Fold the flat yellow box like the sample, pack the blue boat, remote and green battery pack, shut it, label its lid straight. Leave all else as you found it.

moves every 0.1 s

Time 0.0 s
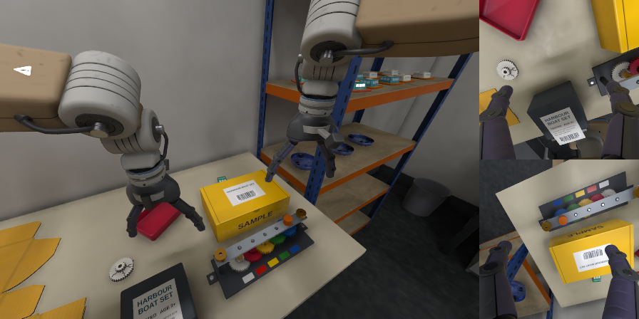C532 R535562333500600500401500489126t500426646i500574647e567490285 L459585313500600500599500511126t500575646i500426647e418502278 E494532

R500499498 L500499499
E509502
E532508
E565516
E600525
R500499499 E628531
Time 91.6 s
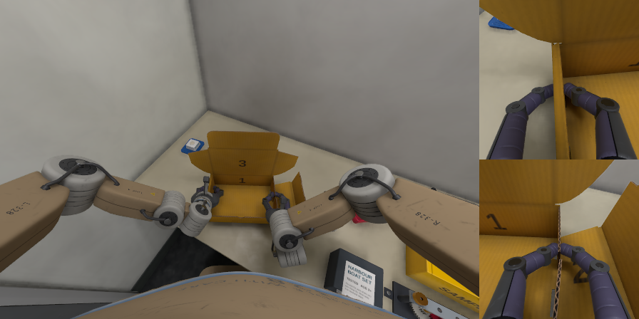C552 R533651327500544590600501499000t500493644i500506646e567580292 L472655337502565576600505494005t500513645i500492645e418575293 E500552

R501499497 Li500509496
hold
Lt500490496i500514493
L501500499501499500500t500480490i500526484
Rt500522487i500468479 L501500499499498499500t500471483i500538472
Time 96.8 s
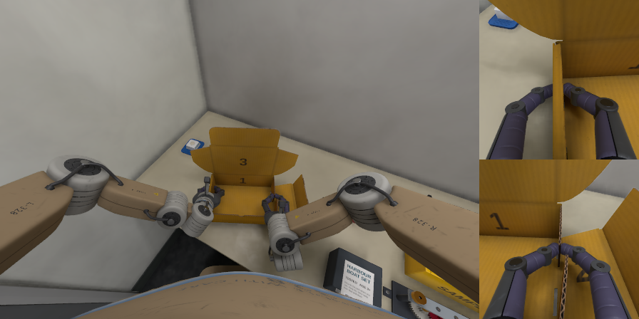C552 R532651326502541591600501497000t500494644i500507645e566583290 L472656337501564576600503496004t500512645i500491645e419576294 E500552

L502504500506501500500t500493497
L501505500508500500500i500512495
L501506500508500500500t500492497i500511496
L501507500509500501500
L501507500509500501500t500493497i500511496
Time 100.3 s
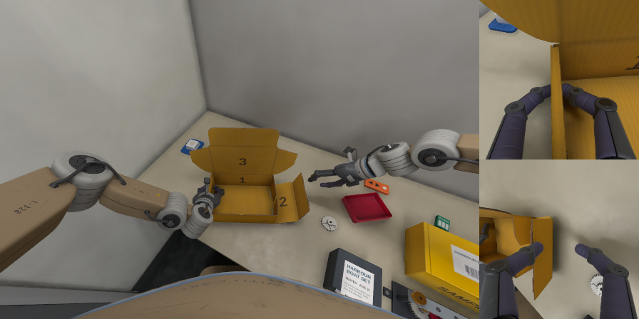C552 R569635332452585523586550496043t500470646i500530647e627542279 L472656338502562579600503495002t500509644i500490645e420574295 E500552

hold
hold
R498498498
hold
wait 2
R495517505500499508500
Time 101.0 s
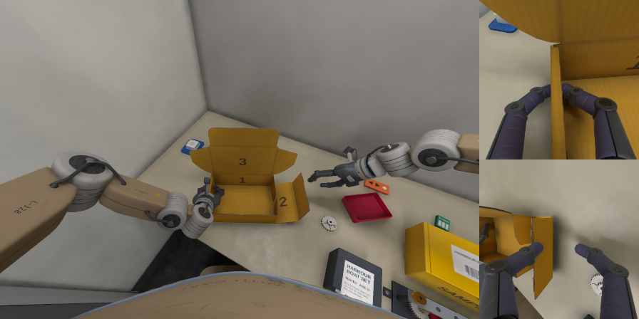C552 R569635332451584523586551496043t500470646i500530647e627542279 L472656338502562579600503495002t500509644i500490645e420574295 E500552

R490532511501498515500
R480529509501499518500
R471515504502500518500
R470513500503501518500
R476517499504503517500
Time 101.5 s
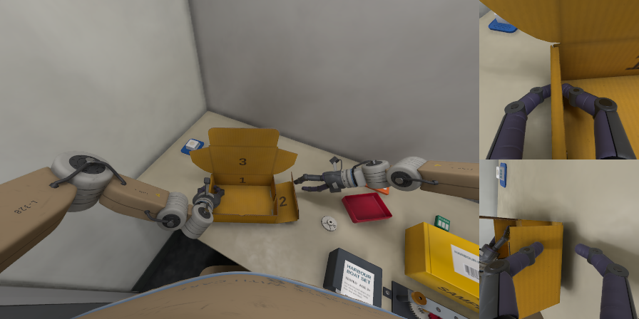C552 R557647336428565524567574499043t500470646i500530647e622557281 L472656338502562579600503495002t500509644i500490645e420574295 E500552

R482518498504505513500t500499501
R485516498505506508500
R487509499504504504500
R489503500
R490499500500500501500
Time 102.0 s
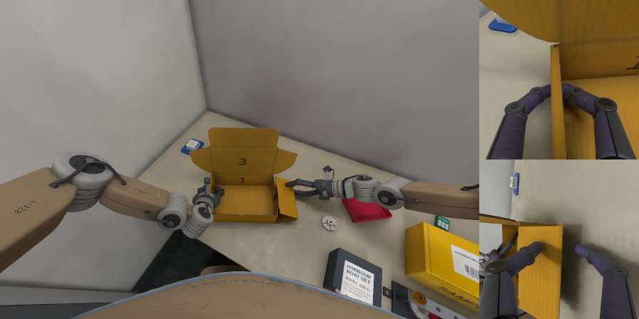C552 R550653336423555531558581499044t500469646i500530647e618569279 L472656338502562579600503495002t500509644i500490645e420574295 E500552

R491497499500501501500
R491492498503505502500
R490487498507509503500
R489484498508510499500
R487485498506509493500e506492499
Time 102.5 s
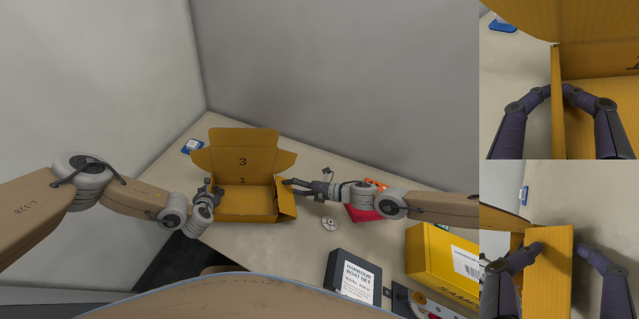C552 R546648336427552544557582499044t500469646i500530647e621569275 L472656338502562579600503495002t500509644i500490645e420574295 E500552

R483486499505508487500
R480489499505506484500t500501499
R479489499505506483500
R478490499506506482500
R478492499506506482500
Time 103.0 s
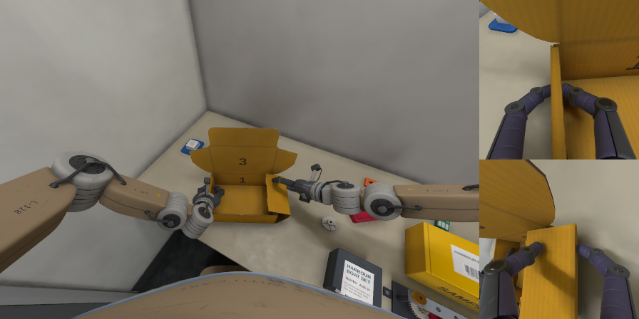C552 R537643336449565557578563498046t500470646i500532647e619566280 L472656338502562579600503495002t500509644i500490645e420574295 E500552

R477494499506505481500i500498500
R478497499506504481500t500505499i500491498
R480500499506503481500t500509498i500484496
R486509500505503481500t500512498i500480495
R491518500505502480500t500506499i500489497
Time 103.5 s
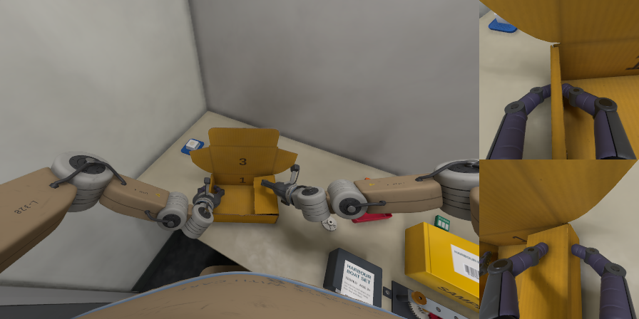C552 R530644336476571566594535498028t500478644i500523644e604570290 L472656338502562579600503495002t500509644i500490645e421574295 E500552

R493523499503501480500t500503500i500493499
R493525498502501480500t500498501i500497501
R494523499500501481500t500497501i500498501
R495520499499500481500t500500501i500492499
R498513499499500487500t500511496i500476492
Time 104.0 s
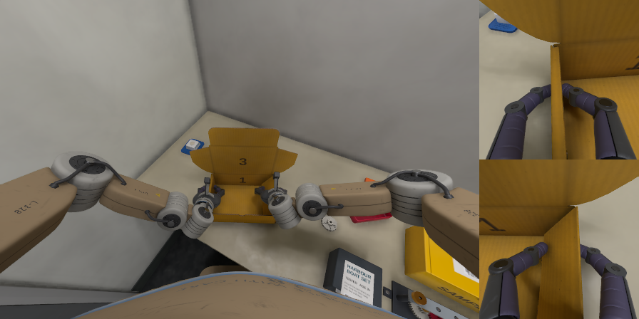C552 R528655336501573568600502498032t500477645i500526646e588579291 L473656338502562579600503495002t500509644i500490645e421574295 E500552

R500506498t500523490i500461481
R501502498t500526487i500455475
R501501498t500522489i500458476
R500501497t500522490i500458476
R499500497t500520490
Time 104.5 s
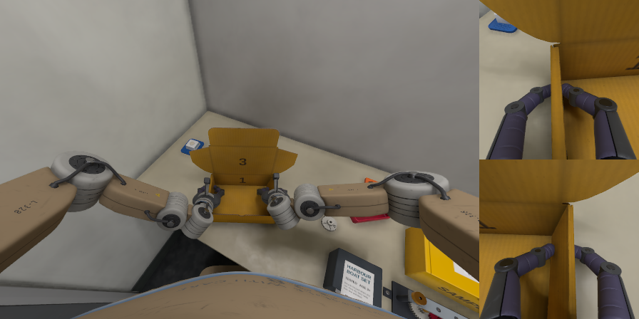C552 R530656336503573569600499497012t500488642i500517644e587580290 L472656338502562578600503495002t500509644i500490645e420574295 E500552

R499500497i500461477
R500500498
Ri500463478
R499499498
R499499498500500503500
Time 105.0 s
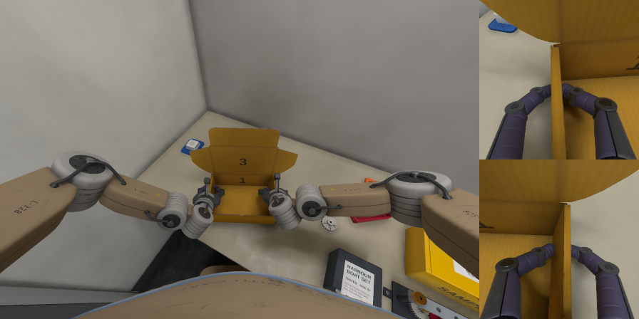C552 R531656336502573568600499497010t500488642i500514643e588580290 L473656338502562578600503495002t500509644i500490645e421574295 E500552

R500499498500500505500
R500498498500500507500
R501498499500500508500
R501498499500500509500t500521489i500466479
R502498499500500510500
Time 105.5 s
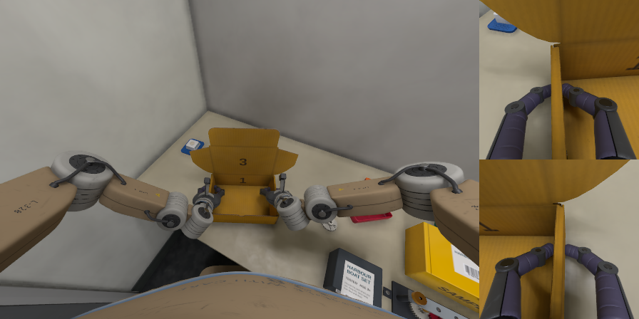C552 R532655335493572569599511498009t500487643i500512643e591576292 L473656338503562578600502495002t500509644i500490645e421574295 E500552

R502498499500500509500
R502498499500501507500
Rt500523487i500469481
R501499499500500500500
R500500499502500495500
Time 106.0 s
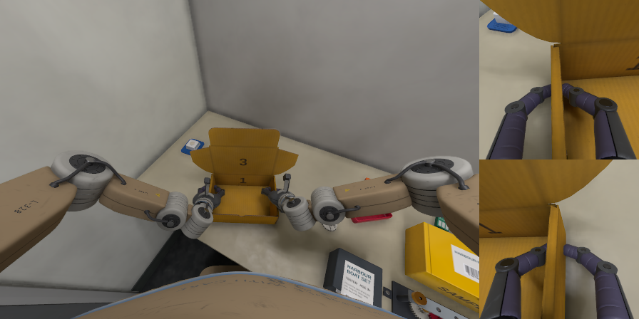C552 R532655335489572569598517498008t500486643i500511642e594573293 L473656338503562578600502495002t500509644i500490645e421574295 E500552

R499500499504501490500
R499500499504501490500t500525486i500467480
R499499499504501492500t500526486
R499499499503500494500
R499499498503500494500
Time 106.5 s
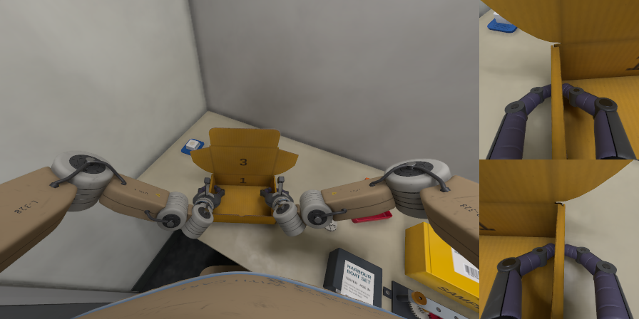C552 R532656335500568573600503498005t500489643i500511643e587576293 L473656338503562578600502495002t500509644i500490645e421574295 E500552

R499500498504500494500t500523487i500466479
R499500499504501495500
R499499499502500497500
hold
hold
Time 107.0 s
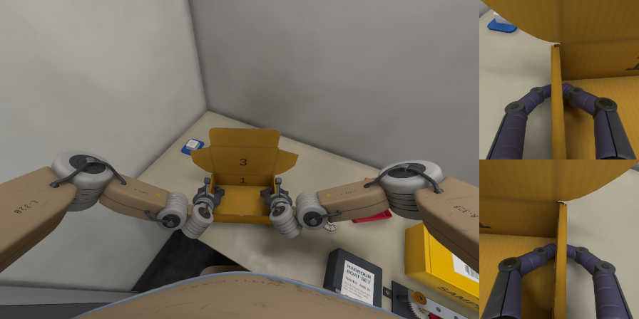C552 R533656335503566575600497498002t500490643i500509643e585577293 L473656338503562578600502495002t500509644i500490645e421574295 E500552

R499500499503502500500t500520489i500470482
R499501499504502500500t500514493i500478489
R499502499505502499500t500510495i500484493
R499503499506501499500t500508497i500488495
R499504499507501499500t500506497i500490496
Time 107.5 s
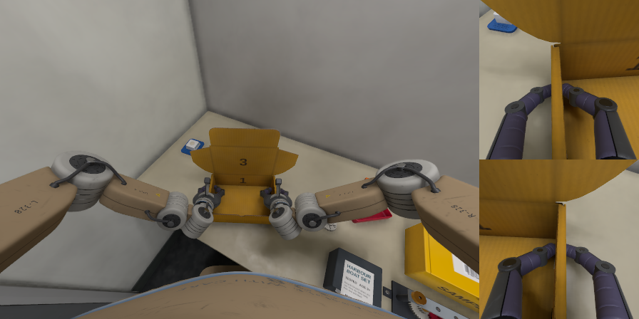C552 R533656336504564576600497497004t500489643i500510643e584577294 L473656338503562578600502495002t500509644i500490645e421574295 E500552

R499506499508501499500t500505498i500492497
R499507499509501499500t500504498i500492497
R499508498510501498500t500503499i500493498
R499509498511500498500i500494498
R499510497510500498500t500502499
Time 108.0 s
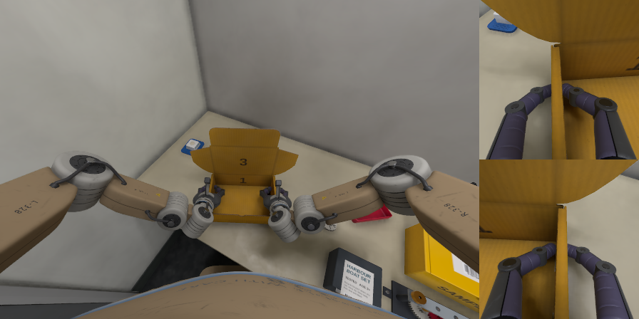C552 R532656337504560580600498497006t500489643i500511644e581576295 L473656338503562578600502495002t500509644i500490645e421574295 E500552

Rt500504499i500491497
Ri500491497
hold
Ri500492497
Rt500505498i500489496 Lt500479488i500532480
Rt500506498i500487495 L499506498505499501500t500493497i500512495
R500511497509500499500i500486495 L499507498t500501500i500499500
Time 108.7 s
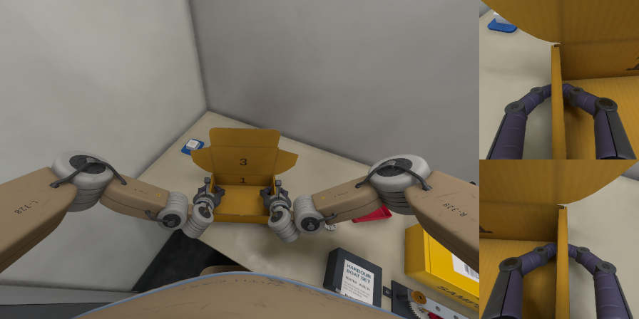C552 R532656337504560580600497497005t500490644i500511644e580575296 L473656338502562579600502495003t500510644i500490645e421574296 E500552

Rt500507498 L499508498506500501500t500501500i500499500
R500512496t500506498i500487495 L499509498
R501512496509501498500t500504498i500489496 L499509498506499501500
R501512496508501498500t500502499i500492497
R501508496501501498500t500501500i500494499 L499506497502498501500
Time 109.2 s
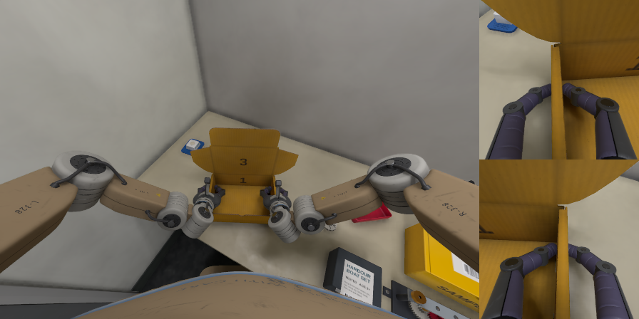C552 R532656337504560580600498497005t500490644i500512645e580575296 L473656338503562579600502495007t500512645i500488646e421574296 E500552

R500503495494501498500t500502499i500492497 L500501498497498502500t500501500i500502499
R500501496496501499500t500507497i500485494 L500499499498499502500t500494498i500511496
R499499497t500512494i500482492 Lt500488495i500519492
Li500517492
Rt500513494i500482491 Lt500491496i500514493
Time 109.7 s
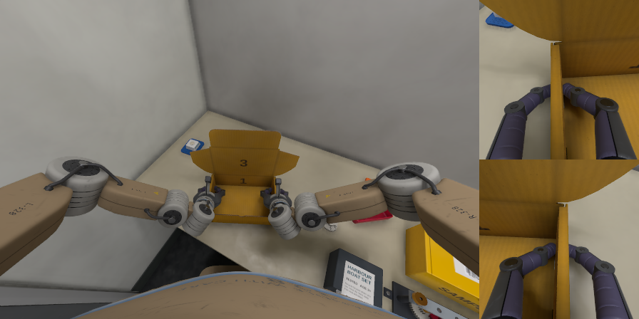C552 R533656335505566575600497496004t500490644i500510645e584577292 L473656337501566575600504495004t500511645i500490645e419576293 E500552

Ri500481491 Lt500493497i500512495
R500499499 Lt500494498i500509496
R502499498500502500500 L503499503501501500500t500496498i500507497
R505499497500504500500 L506499507501503500500
R509499497501507500500 L511499511501506500500t500495498i500509497
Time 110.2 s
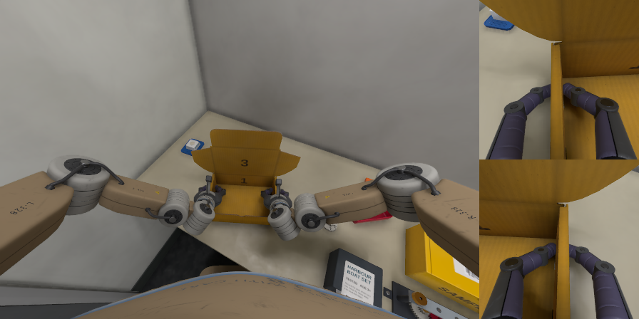C552 R534656335507565575600496493004t500490644i500511645e584578292 L474656338503565576600504493005t500512645i500490645e420575294 E500552

R511499496501508500500 L514499513501508500500t500495498i500507497
R510499496500508500500 L513499512501508500500i500508497
R507499496500506500500 L509499509501506500500t500493498i500511496
R504499498 L505499504t500495499i500508497
Re495498503 Lt500494498i500511496
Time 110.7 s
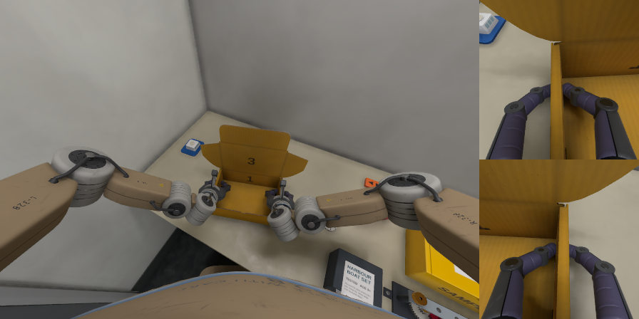C552 R538656333516565574598496483004t500490644i500511645e586581289 L479656343511565575598503482005t500511645i500489646e422572296 E500552

R500499499t500510496i500484493e491496506 L500499500501500500500t500495498i500508497
Rt500508497i500486495e488496506
Rt500510496i500484493e487496506 Lt500494497i500511495
Rt500512494i500482491e485496506 Lt500495498i500508497
Ri500480491e483495506 L500499499
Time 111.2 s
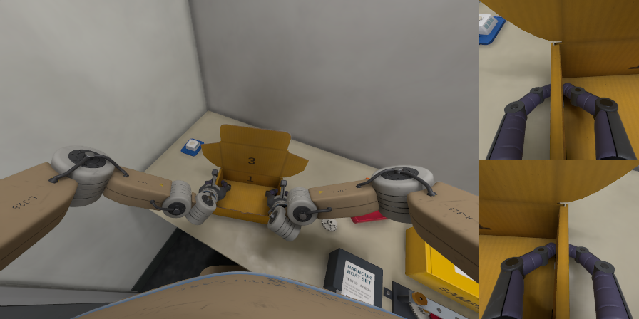C552 R538656333515565575598497483004t500490645i500511645e581579292 L479656344511565575598503482005t500511645i500490646e422572296 E500552

R500498500498498501500t500506497i500490496e488487510 L500498499499502499500t500498499i500504498
R500496500495493503500t500499500i500500501 L499496500495507498500t500499500i500501500
R501495500491490504500t500498500i500502500 L499495500491511499500t500502500i500498500
R502494499488489503500t500496500i500504500 L500494500488512502500t500504500i500497500
R501491498486490502500t500490501i500509500 L500491498486510504500t500511500i500490500
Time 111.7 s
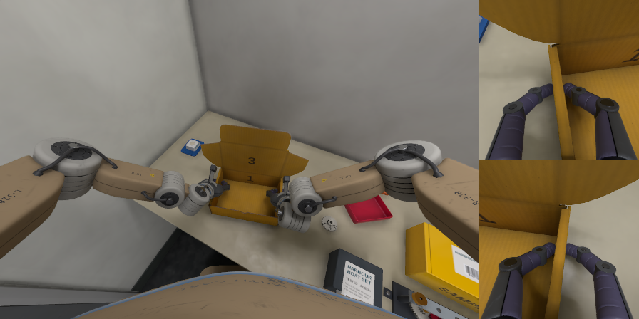C552 R538655333504573568600500495010t500487645i500514646e581567299 L479655344520573565595500470010t500513645i500487646e418567298 E500552

R500486496484492501500t500489501i500511500 L499486497485508505500i500490500
R499477492483495500500i500507501 L499477493485505506500
R498466488482497500500 L498466489484503506500
R496459483482499500500e498463510 L498458484483500507500i500499500
R495457478482500499500e492460510 L496457479483499508500
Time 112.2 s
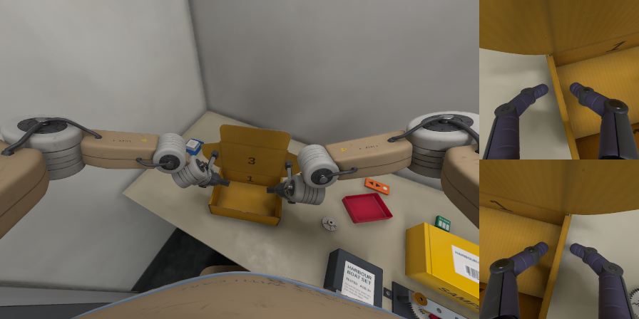C552 R537643328497590544600501504030t500476646i500523647e586553303 L479643339518589542592499462029t500523646i500477646e417555302 E500552

R496465480486501498500e490465508 L496465480486499507500
R499482489e495481504 L497482488
R499494496497501499500
hold
hold
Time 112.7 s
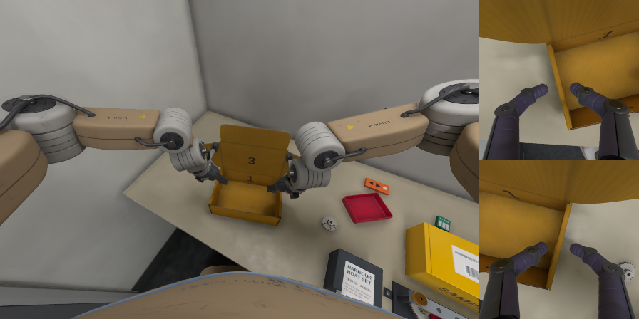C552 R537634323499595532600500503030t500476646i500523647e583543305 L477634334512595530593500462029t500523646i500477646e420548304 E500552

hold
R521497503502502500500t500488500i500512500
R542496507503505500500t500476500i500524500
R554495509504508499500t500467500i500534500
R555495509504508499500t500474500i500528500
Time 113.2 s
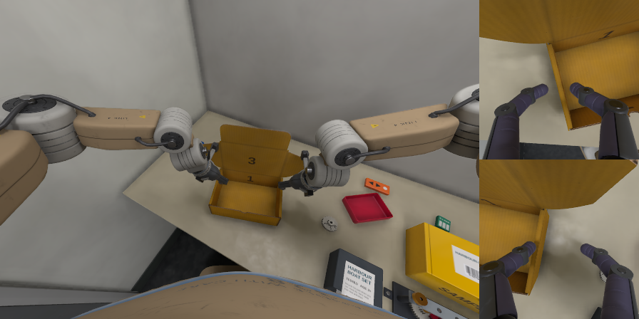C552 R550633326502593535600499496074t500453646i500544648e595542302 L477634334512595530593500462029t500523646i500477646e420548304 E500552

R553495509504508499500
R553495510503508499500
R553496510503508499500i500502499
R552497510504507499500
R552500509504507499500
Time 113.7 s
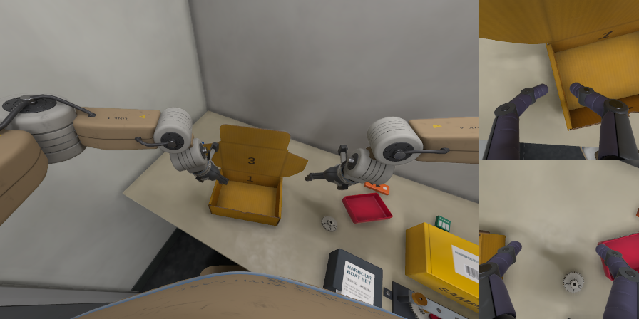C552 R577632332508591540599499483105t500439646i500560647e616541289 L477634334512595530593500462029t500523646i500477646e420548304 E500552

R551503508504508498500
R551508508504508498500e523504476
R551512508504508499500e518505477
R550515508504507499500e516506479
R549516507505507499500
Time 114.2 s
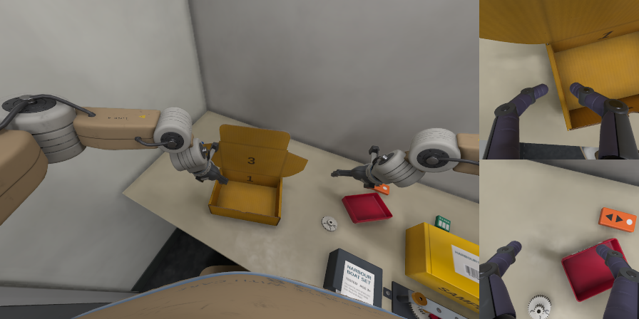C552 R604637337516588544595498470105t500439646i500560646e628543277 L477634334512595530593500462029t500523646i500477646e419548304 E500552

R549517507505508499500
R549516507504508499500
R549516508504507499500
R548516507504507499500
R548516507504507499500
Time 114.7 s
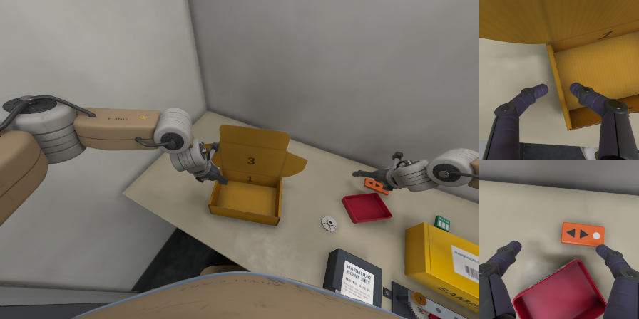C552 R630647342523585547590499457105t500439646i500560646e632548271 L477634334512595530593500462029t500523646i500477646e419548304 E500552

R545515506504507499500
R528509504503505499500
hold
hold
hold
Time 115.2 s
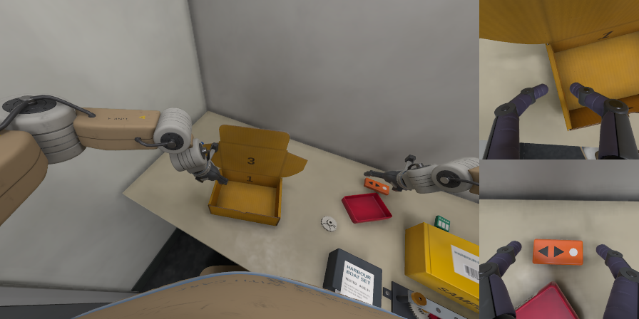C552 R643651344527583549587500451105t500439646i500560646e631551271 L477634334512595530593500462029t500523646i500477646e419548304 E500552

R499498499
hold
R498506498
R496518497
R496524497
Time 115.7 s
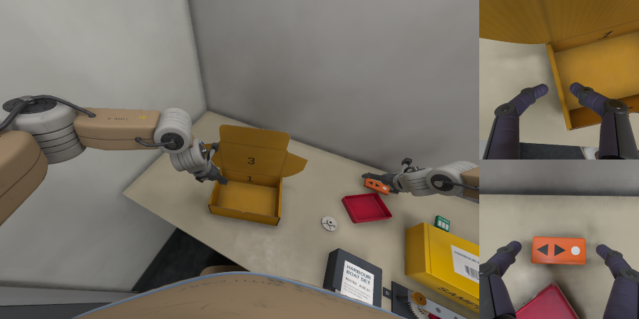C552 R642656343527583548587500451105t500439646i500560646e629553272 L477634334512595530593500462029t500523646i500477646e419549304 E500552

R497521497
R498511498
R499504498
hold
R499498499
Rt500506500i500494500
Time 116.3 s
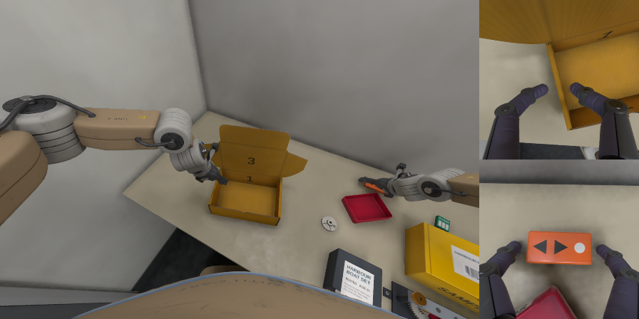C552 R642661343527583549587500451105t500439646i500560646e627558274 L477634334512595530593500462029t500523646i500477646e419548304 E500552

hold
Ri500494500
Ri500494500
Ri500494500
Rt500502500i500494500
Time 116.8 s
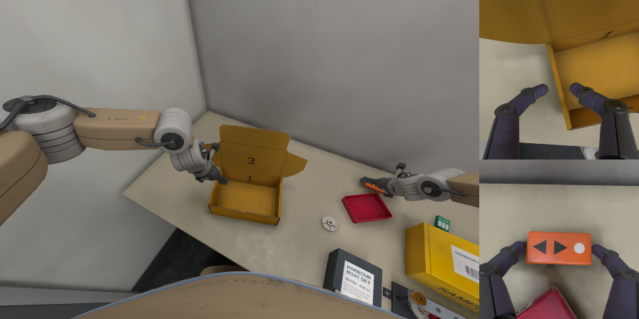C552 R642661343527583549587500451091t500445646i500552646e627558274 L477634334512595530593500462029t500523646i500477646e419548304 E500552

Rt500503500i500494501
Rt500504500i500494501
Rt500502500
Rt500509501i500484500
Rt500516500i500474497
Rt500518500i500472497
Rt500520499i500471496
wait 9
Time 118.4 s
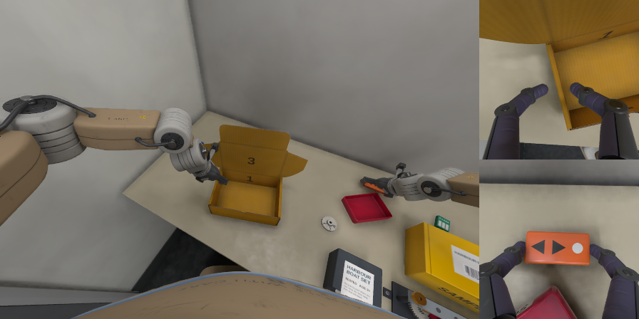C552 R642661343527583549587500451084t500448646i500548646e627558274 L477634334512595530593500462029t500523646i500477646e419548304 E500552

R495477497
R488458495500499500500
R473457491501498500500
R458468486500496500500e508481494
R448477483500495500500 L498499499
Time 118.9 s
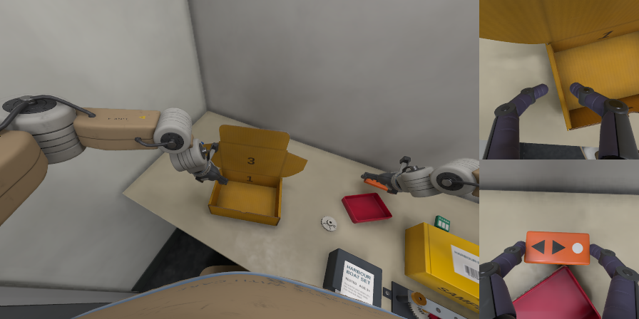C552 R632647340526583550589500453084t500448646i500548647e633548269 L477634334512595530593500462029t500523646i500477646e419548304 E500552

R446481483500496500500
R447483483500496500500
R446482483500496500500
R446483483500496500500
R446483482499496500500
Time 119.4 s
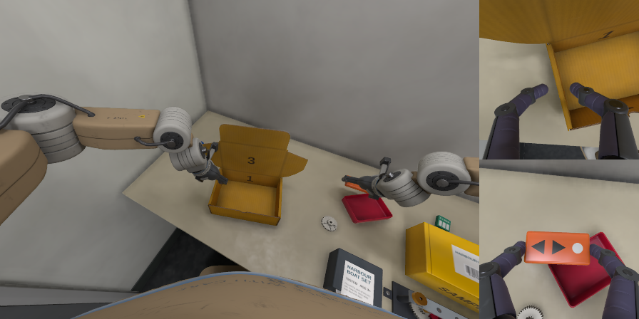C552 R605638331522583552592500460084t500448646i500548647e631546273 L477634334512595530593500462029t500523646i500477646e419548304 E500552

R445483482499496500500e472499538
R445483484500496500500e461498545
R444486488500496500500e446496551
R443489492500496500500e433488554
R443492499500496499500e423482549
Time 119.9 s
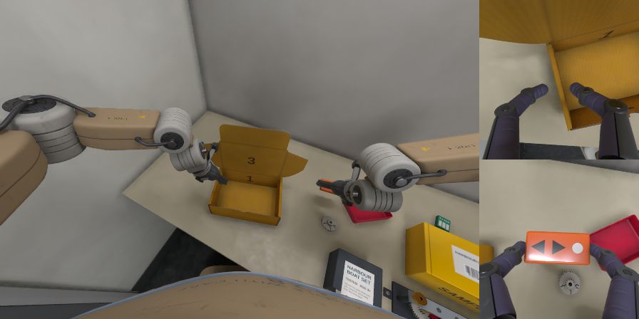C552 R578632324517583553595501468084t500448646i500548647e609544294 L477634334512595530593500463029t500523646i500477646e419548304 E500552

R442495504500496499500e420479538
R442498507499496499500e423478526
R443499508499496500500e433482514
R443499509500496500500
R443499509500496500500
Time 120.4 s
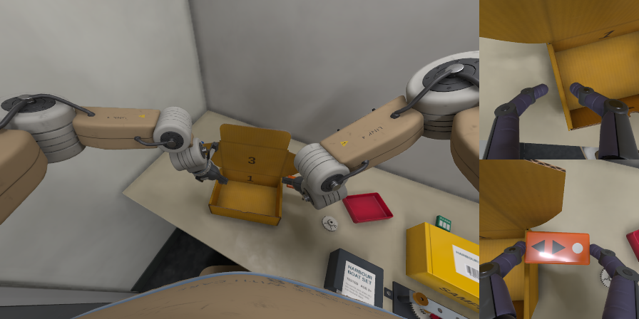C552 R550631328514583554597500474084t500448646i500548647e573535306 L477634334512595530593500462029t500523646i500477646e420548304 E500552

R443499509500496500500
R444501509500496501500
R448508509500496501500
R456518510500496501500
R474534509e483531493
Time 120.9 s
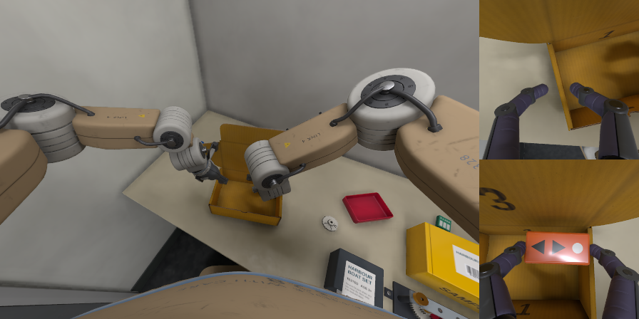C552 R522635333511583554598500481084t500448646i500548647e553541304 L477634334512595530593500462029t500523646i500477646e420548304 E500552

R491545508e499544493
R501548507e509549492
R505545506501499500500e511546490
R505532504e509531492
R504520502e506519494
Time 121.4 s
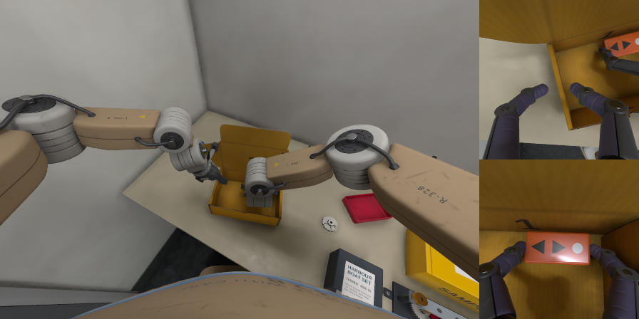C552 R519657337511583554598499482084t500448646i500548647e553562299 L477634334512595530593500462029t500523646i500477646e420548303 E500552

R503509500
hold
hold
hold
hold
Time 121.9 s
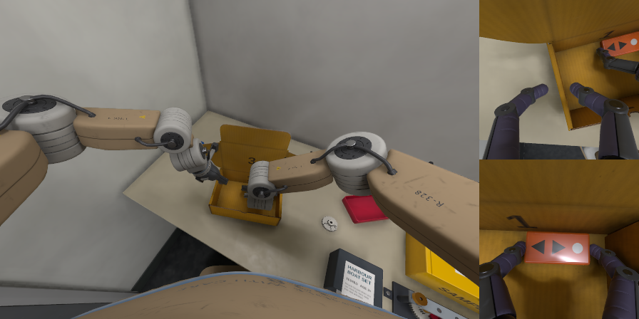C552 R520660338510583555598500482084t500448646i500548647e554565299 L477634334512595530593500462029t500523646i500477646e420548304 E500552

hold
R502498499 L501498498
R503498499 L502498498
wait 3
Rt500510500i500485499
Rt500501500i500500501
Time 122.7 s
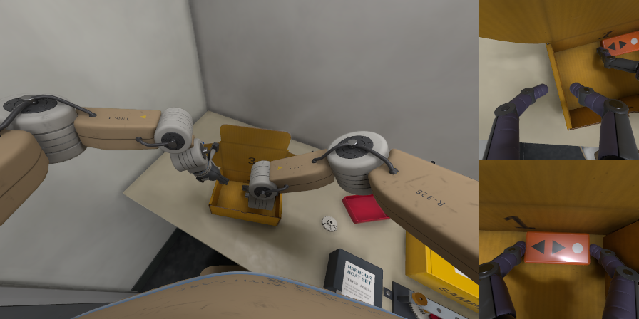C552 R521660338510583555598500482085t500447646i500548647e555564299 L478634334512595530593500462029t500523646i500477646e420548304 E500552

Rt500498500i500502500
Rt500496500i500504500
Rt500493500i500508500
Ri500509500
Rt500498500i500506500
